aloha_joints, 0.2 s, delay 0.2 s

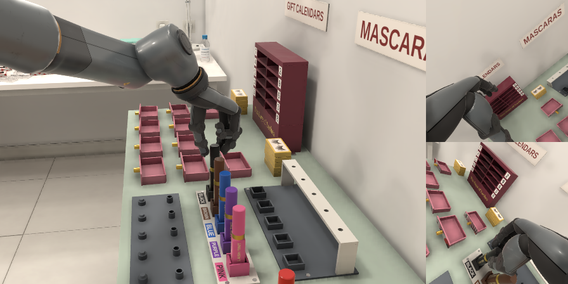R joints 51 76 -75 124 41 -43 52, 535 -165 114, -2 -1 -100, 89 45 -2, 21, tips 17 28 124, 25 66 125, 6 66 125, -13 40 65. L joints 67 62 -41 127 63 -98 70, 543 113 391, 0 0 -100, -100 0 0, 96, tips 17 13 122, 29 -106 123, 6 -107 125, -18 -107 121. Torso joints 715. Base. Camera 442 -925 448, 11 91 -39, 99 -12 0
[1.165, 1.076, -0.722, 2.210, 1.098, -1.708, 1.222, 1.00, 0.017, 0.013, 0.122, 0.029, -0.106, 0.123, 0.006, -0.107, 0.125, -0.018, -0.107, 0.121, 0.885, 1.324, -1.313, 2.157, 0.720, -0.752, 0.905, 0.22, 0.017, 0.028, 0.124, 0.025, 0.066, 0.125, 0.006, 0.066, 0.125, -0.013, 0.040, 0.065, 0.715, 0.000, 0.000, 0.000]

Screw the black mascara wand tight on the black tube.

[1.159, 1.076, -0.727, 2.213, 1.091, -1.704, 1.224, 1.00, 0.017, 0.013, 0.122, 0.029, -0.106, 0.123, 0.006, -0.107, 0.125, -0.018, -0.107, 0.121, 1.101, 1.336, -1.423, 2.018, 1.558, -0.562, -0.204, 0.22, 0.017, 0.028, 0.124, 0.026, 0.066, 0.125, 0.006, 0.066, 0.125, -0.013, 0.040, 0.066, 0.718, 0.000, 0.000, 0.000]
